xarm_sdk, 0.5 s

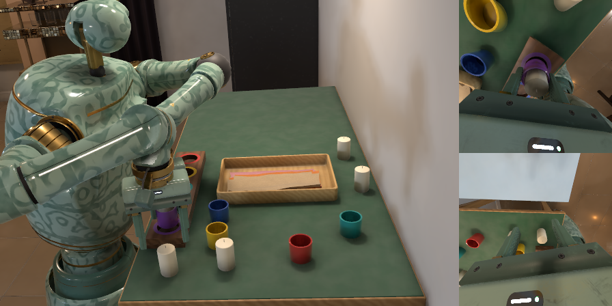R 429 -385 967, -1 -1 -100, -91 -42 1, 64. L 338 -160 871, 0 0 -100, -88 -48 0, 49. Base. Camera 743 -1031 1467, -24 87 -44, 97 23 -8
right.set_servo_cartesian([429.5, -385.4, 966.8, 179.3, -0.2, -65.2])
right.set_gripper_position(498)
left.set_servo_cartesian([337.5, -159.5, 871.2, -180.0, 0.3, -61.6])
left.set_gripper_position(382)
base.move(0.0, 0.0, 0.0)

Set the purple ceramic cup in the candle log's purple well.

right.set_servo_cartesian([429.4, -385.4, 966.8, 179.2, -0.2, -65.2])
left.set_servo_cartesian([335.8, -163.4, 868.7, -180.0, 0.2, -61.6])
left.set_gripper_position(337)
base.move(0.0, -0.2, 0.0)
